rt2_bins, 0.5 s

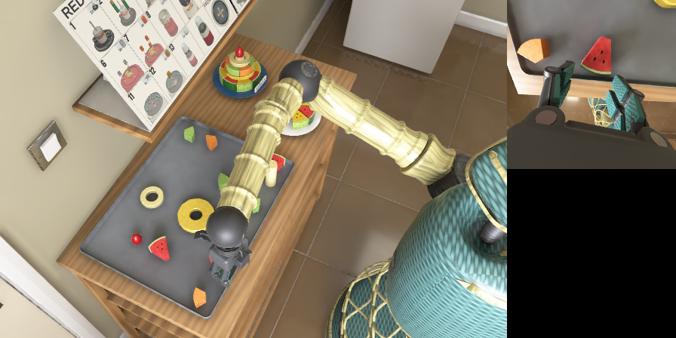R 623 155 915, 0 -1 -100, -43 -90 1, 65. Camera 481 570 2036, 11 -53 -84, -97 -22 1

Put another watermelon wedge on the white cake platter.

0 128 128 114 126 128 128 106
